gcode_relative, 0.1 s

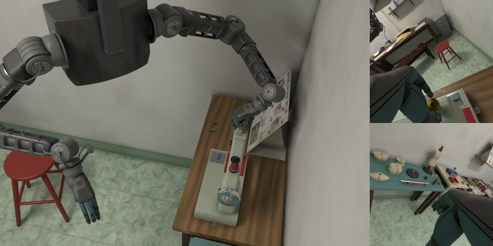R 373 -258 269, 0 0 -100, 100 -1 0, 96, tips 15 -12 123, 21 106 124, 4 106 125, -13 107 122. L 331 445 276, 3 0 -100, 54 84 2, 21, tips 15 -22 125, 15 -72 125, 6 -43 74, -10 -40 66. Base. Camera 1165 -375 1355, -62 39 -68, 52 85 2

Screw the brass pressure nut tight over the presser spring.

T2 G91 G1 X0.2 Y-0.5 Z-0.1 A-0.1 B0.1 C7.0 S20.7
